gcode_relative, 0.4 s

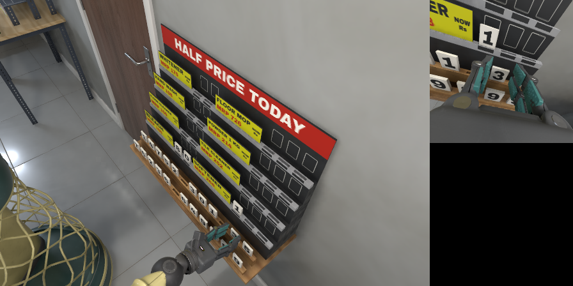R 909 37 103, 62 71 -34, 76 -65 0, 44. Base. Camera 939 -358 989, -11 66 -74, 99 17 -1

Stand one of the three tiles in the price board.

G91 G1 X9.2 Y10.1 Z-15.6
